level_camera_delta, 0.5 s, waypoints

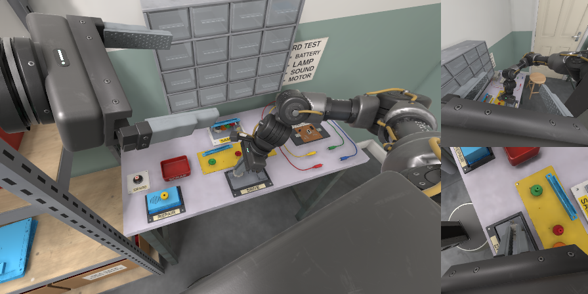R 61 613 385, -42 91 -4, -10 0 99, 9. L -44 134 207, 79 30 54, 47 27 -84, 110. Camera 660, 0 78 62, 100 0 0

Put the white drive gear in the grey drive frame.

R500514500500500500491
